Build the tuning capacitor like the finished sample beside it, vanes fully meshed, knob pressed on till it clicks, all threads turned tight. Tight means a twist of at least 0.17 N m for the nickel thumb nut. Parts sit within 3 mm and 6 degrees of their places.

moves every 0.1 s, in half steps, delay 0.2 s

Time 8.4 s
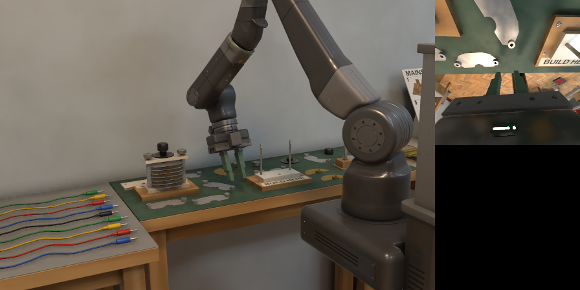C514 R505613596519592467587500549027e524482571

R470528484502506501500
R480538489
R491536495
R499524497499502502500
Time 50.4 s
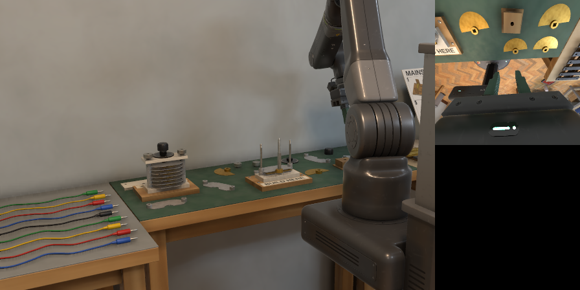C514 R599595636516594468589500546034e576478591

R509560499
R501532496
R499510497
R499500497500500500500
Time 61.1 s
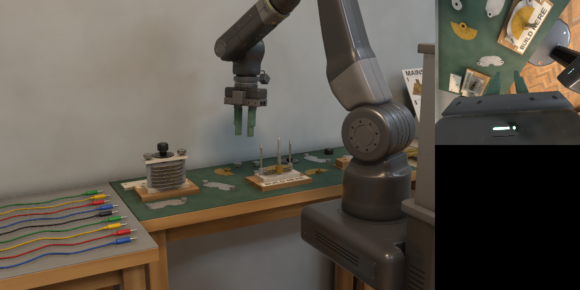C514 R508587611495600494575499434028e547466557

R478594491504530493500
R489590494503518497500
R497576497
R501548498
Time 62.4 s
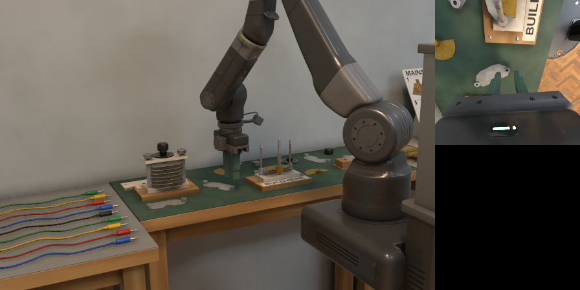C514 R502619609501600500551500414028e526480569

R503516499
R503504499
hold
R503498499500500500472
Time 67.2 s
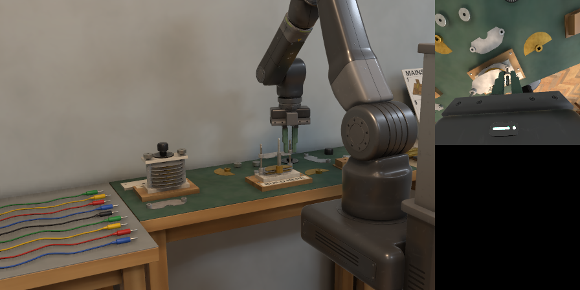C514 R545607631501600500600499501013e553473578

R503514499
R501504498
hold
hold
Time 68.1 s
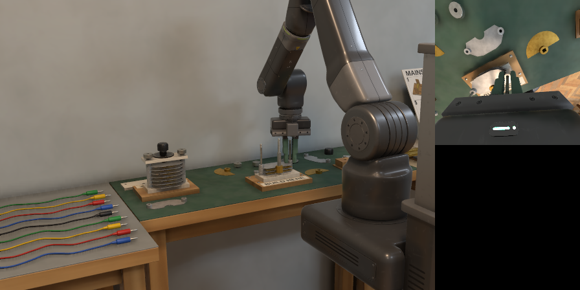C514 R545612631500600500600500501013e552475581

hold
R501484498
R501460498
R501432498
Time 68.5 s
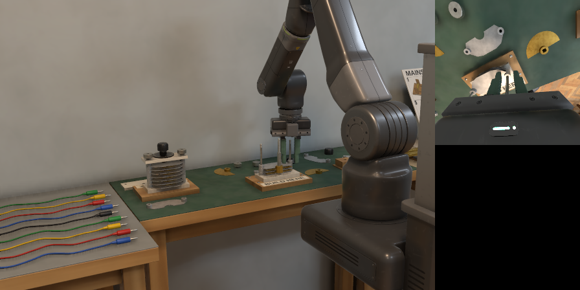C514 R545612631500600500600500501026e552475581

R501412498
R506404500500496500500
R517408506500490500500
R532432513500480500508
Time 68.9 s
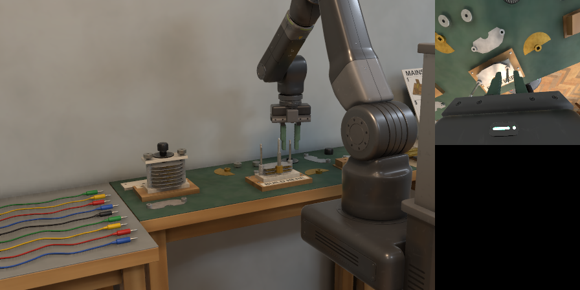C514 R545596631500600500600500502026e558467569

R548468520500472500500
R558498523500466500500
R561514525501464498500
R558532523501466498500
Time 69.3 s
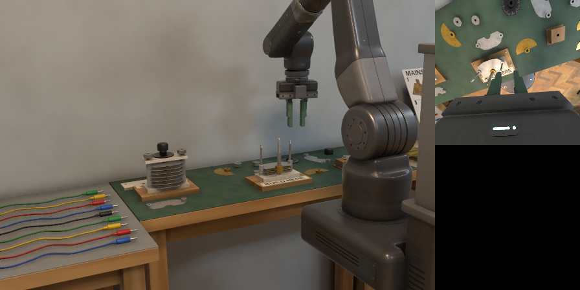C514 R553585634499600500598501518026e564465566

R556554521500468500500
R547574518500472500500
R534588513501480498500
R519586506501488498500
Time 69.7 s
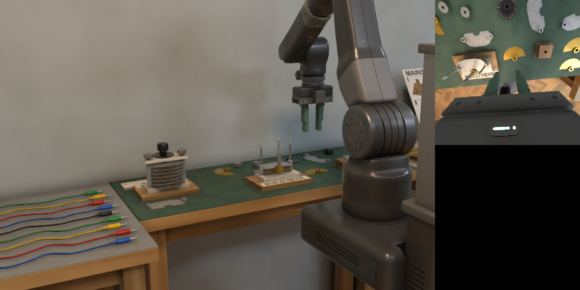C514 R566596640499600500590501544034e566470577

R508572501
R503546497
hold
R499502497
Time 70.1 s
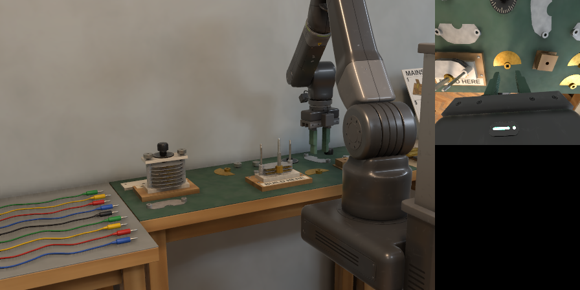C514 R569611641500600500587500549034e564477588

hold
hold
hold
hold
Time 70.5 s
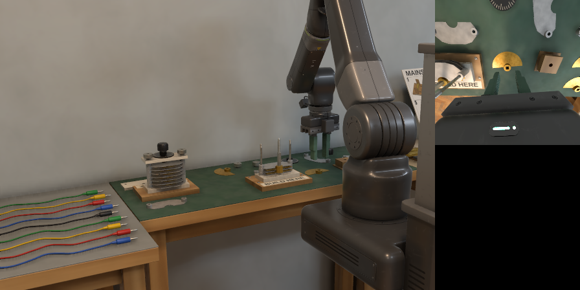C514 R569612641500600500587500549034e564477589

hold
R499498497
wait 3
R501514498
R500532500
R498542499
R498540499
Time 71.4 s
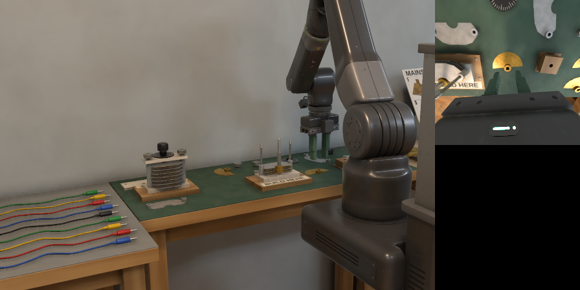C514 R569615641500600500587500549034e563479591

R499532497
R500522500
R501510498
hold
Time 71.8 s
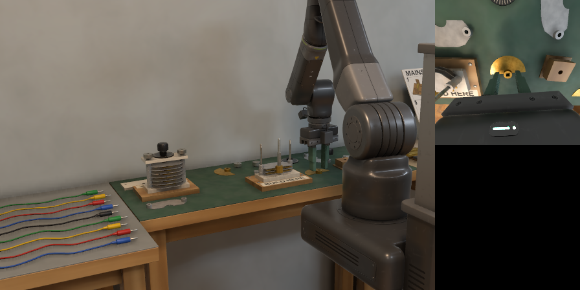C514 R568622641500600500587500549034e562483596

hold
R501498498500500500466
hold
hold
hold
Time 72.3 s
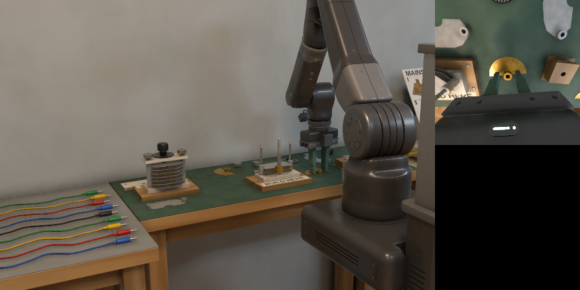C514 R568623641500600500587500549034e562483597

hold
hold
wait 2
R499472497
R499440497
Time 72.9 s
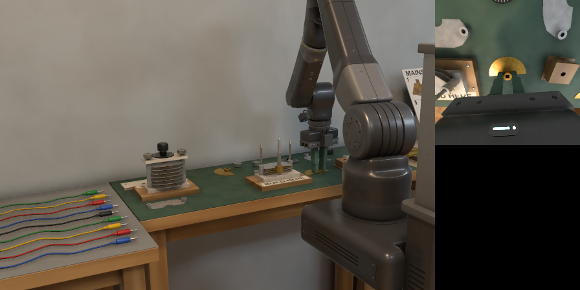C514 R568623641500600500587500549018e562483597

R499412497
R495400496
R486394491
R475398481500502500500
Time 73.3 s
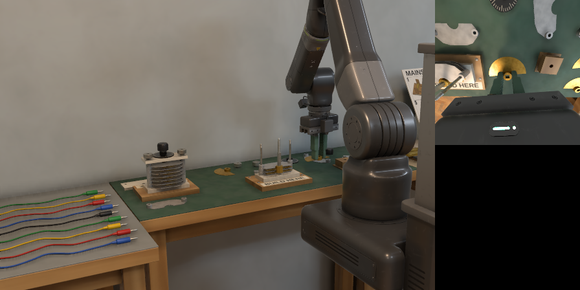C514 R568607641500600500587500549018e565474585

R455410470500504500500
R437428460500506500500
R422456451500506500500
R413480446499508502500
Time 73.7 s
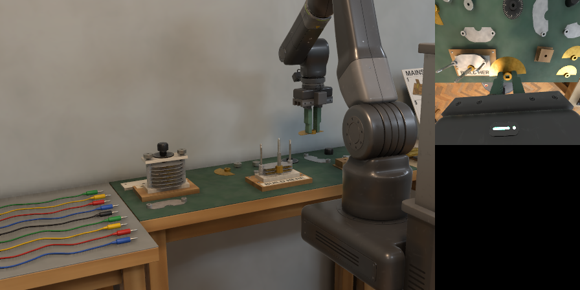C514 R559588635500600501589499546018e565466567

R413494446499508502500
R420500450499506502500
R441512461499504502500
R464520475499504502500
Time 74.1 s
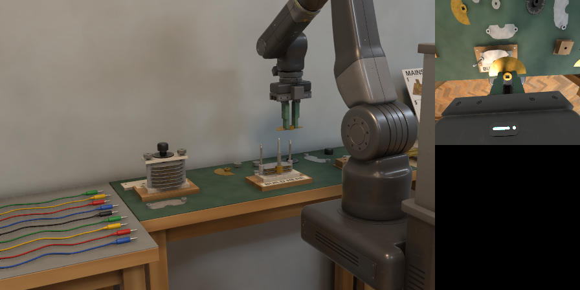C514 R541585624500600500591500541018e560463559

R485516489
R497506497500500500500
hold
hold
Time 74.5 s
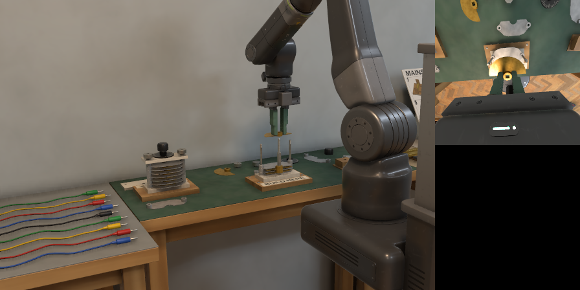C514 R536588621500600500592500540018e558464559

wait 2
R500506500
R500512500500502500500
R501516498
R501514498500500500500
R501508498
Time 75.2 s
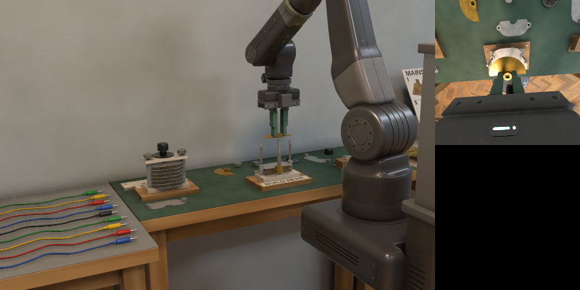C514 R536590621500600500592500539018e557465561

hold
hold
R501524498
R501546498
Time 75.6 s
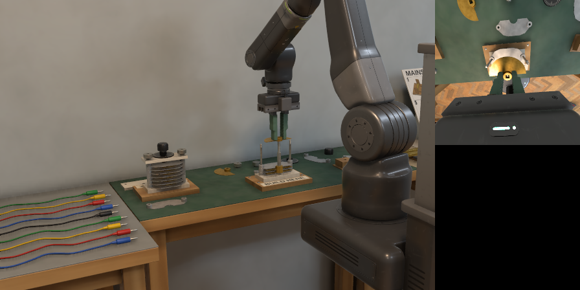C514 R536592621500600500592500540018e556465562

R501548498
R503536499
R503538499
R501544498
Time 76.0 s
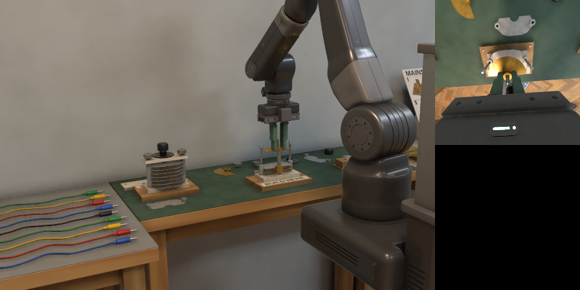C514 R536601621500600500592500540018e552468568

R501542498
R501532498
R503518499
hold
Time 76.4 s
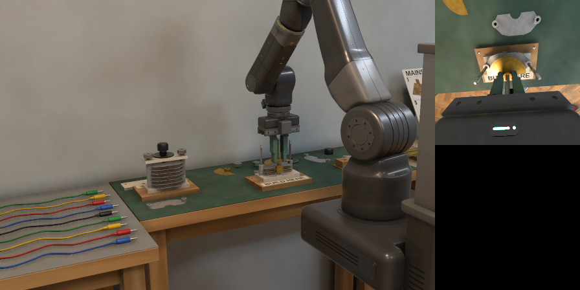C514 R536610621500600500592500540018e548472574

hold
hold
hold
R501500498500500500513
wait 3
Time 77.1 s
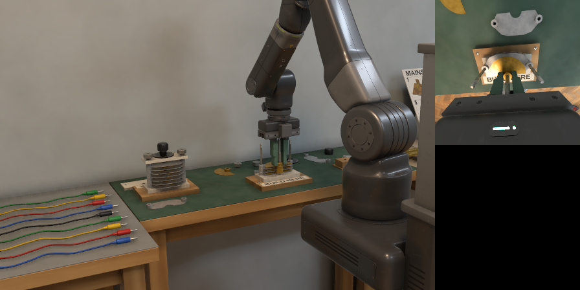C514 R536610621500600500592500540024e548473574

hold
hold
R501484498
R501456498
R501428498
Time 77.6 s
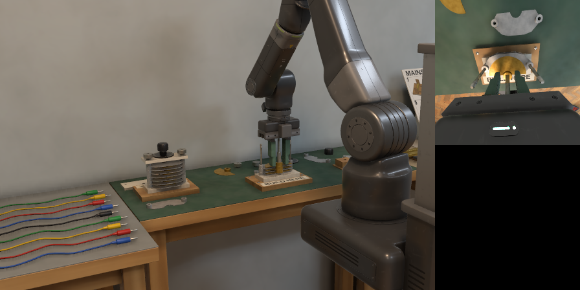C514 R536609621500600500592500540031e548472574

R503406499
R488406492500502500497
R462420481500504500500
R437448468500508500500
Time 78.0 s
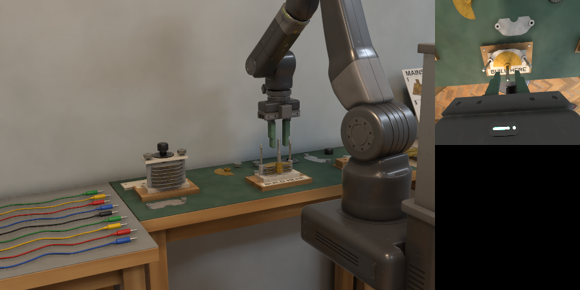C514 R534590620500600500592500539031e556465561

R417476458500510500500
R406496452498512499500
R402500453500512500500
R402500453499512502500
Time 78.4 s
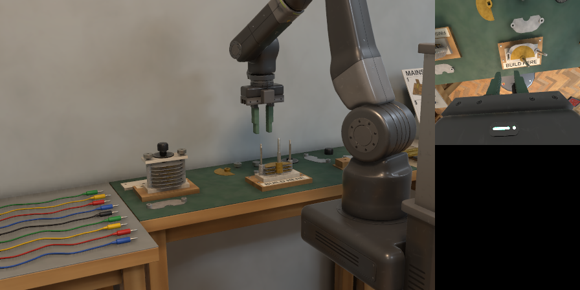C514 R516585611501600500595499531028e553464554

R404500451499512502500
R404500453499512502500
R404500451499512502500
R404500451499512502500
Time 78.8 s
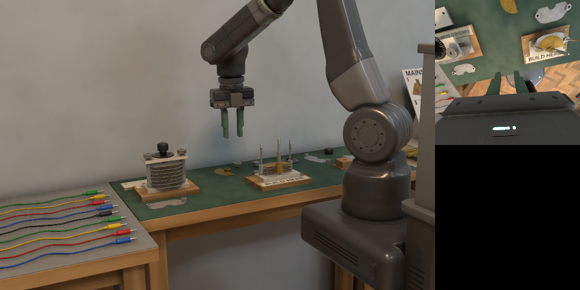C514 R498585603501600500597499524028e545465551

R404500453499512502500
R404500453500512500500
R404500451500514500500
R406506452499512502500
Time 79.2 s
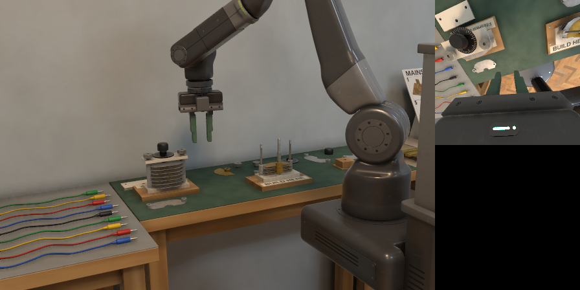C514 R477585592501600500599499515028e534469548

R408518454499512502500
R415536457499512502500
R426556463499510502500
R442574470499508502500
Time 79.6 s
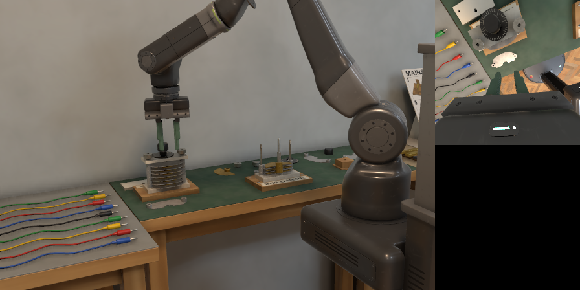C514 R457589583501600500600499506028e521475546

R460590480
R477590488499502502500
R491574495
R501548498
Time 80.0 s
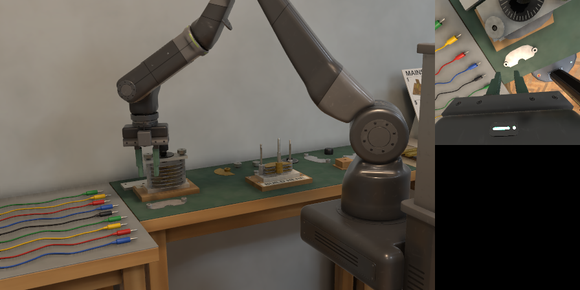C514 R446609578500600500600500502028e507486546

R504520499
hold
R503498499
hold
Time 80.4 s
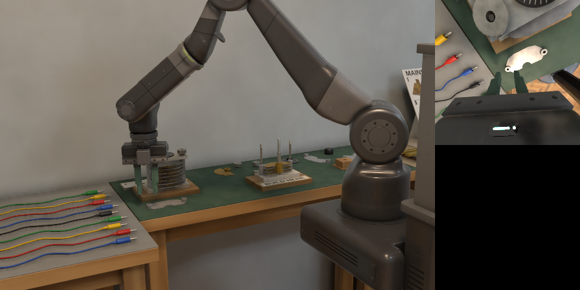C514 R446614578500600500600500502028e504489547

hold
hold
hold
R504498501
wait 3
R503520499
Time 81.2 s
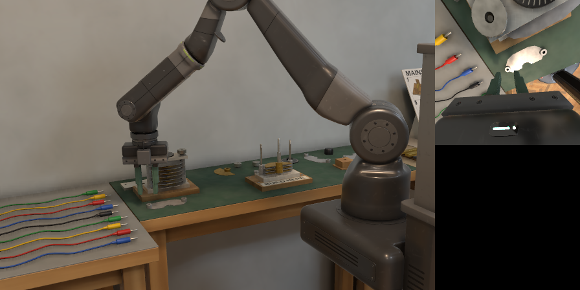C514 R447614578500600500600500502028e504489547

R504542501
R504546501
R504532501
R504516499
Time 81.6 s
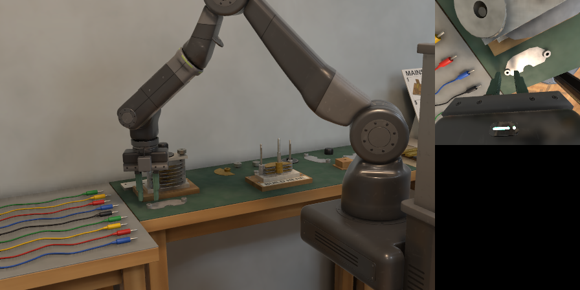C514 R447622578500600500600500502028e501493548

hold
hold
R503498499500500500472
hold
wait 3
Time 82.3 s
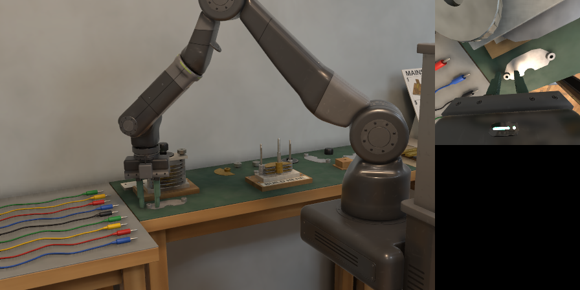C514 R447623578500600500600500502028e500494548

hold
hold
hold
R502470501
R502440501
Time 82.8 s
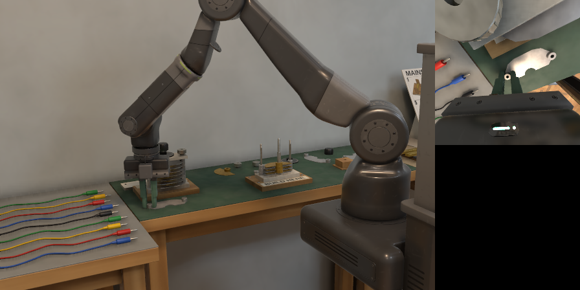C514 R447623578500600500600500502013e500494548

R504412499
R510398501
R522394509
R535400520
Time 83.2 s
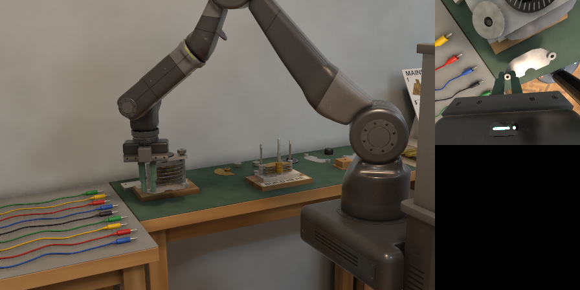C514 R448607578500600500600500502013e508485546

R555416531
R571434539
R586456546
R593474550
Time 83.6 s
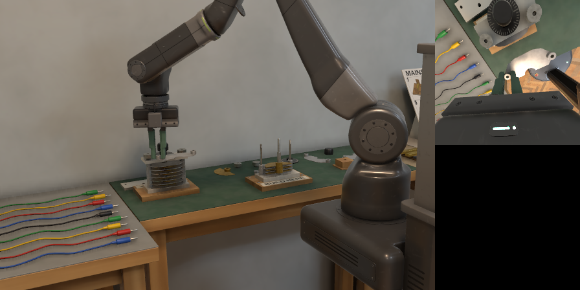C514 R458589584500600500600500502013e523475547

R596488553
R596496553
R596498553
R596498553
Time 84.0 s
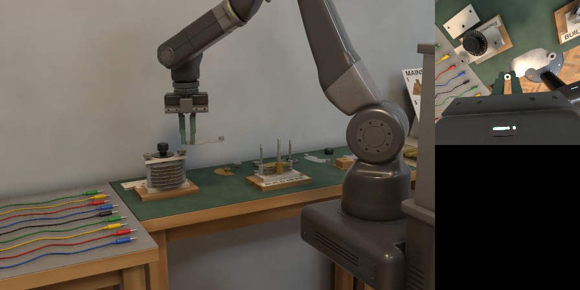C514 R478585596500600499600500502013e535469550

R596498553
R597498551
R597498551503502499500
R596498553
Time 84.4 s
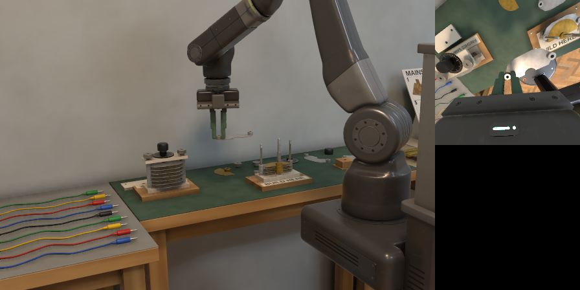C514 R501585608500600500600500501013e544466554

R592500552
R586502546
R565510534
R541520522
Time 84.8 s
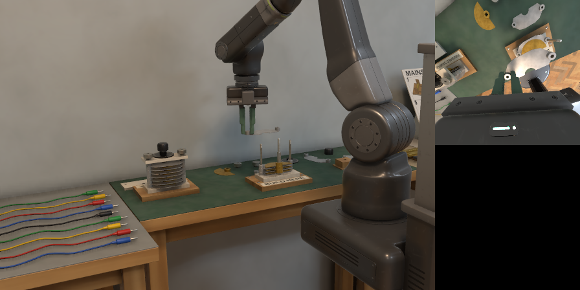C514 R518586618500600500600500501013e551465558

R518530510
R506530502500500500500
R501520498
hold
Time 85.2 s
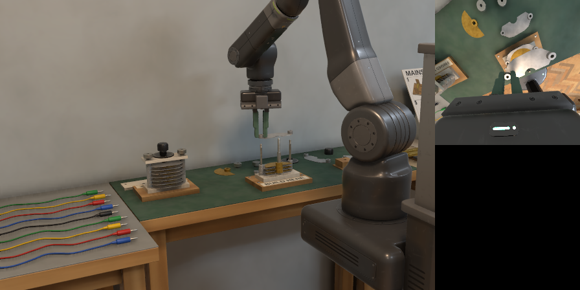C514 R523592621500600500600500501013e551467562

hold
hold
R503502499
R503506499
R501508498
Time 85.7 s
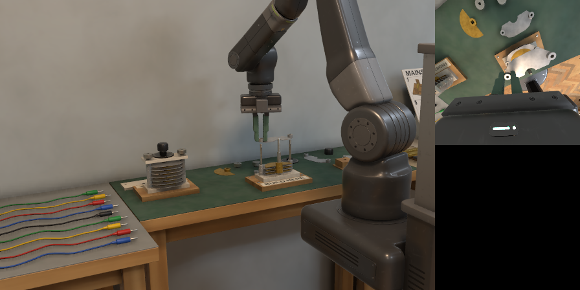C514 R523592621500600500600500501013e550467563

R501508498
R503510499
R503510499
R501506498
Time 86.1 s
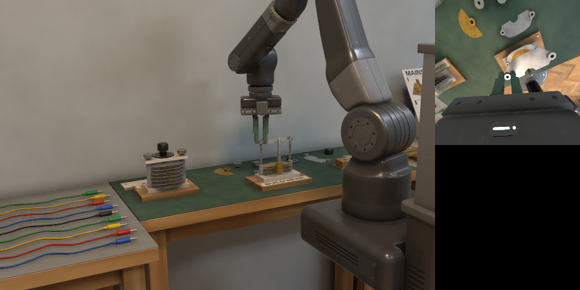C514 R523594621500600500600500501013e549468564

hold
hold
hold
R502520501
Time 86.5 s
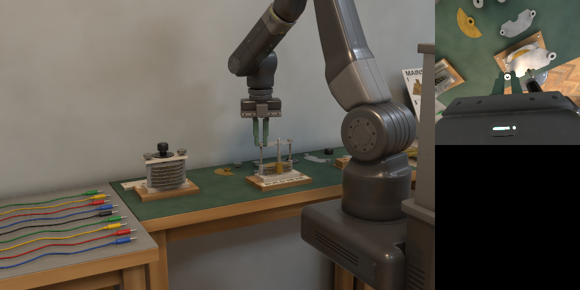C514 R523595621500600500600500501013e549468564

R502540501
R503552499
R501552498
R501540498
R501526498
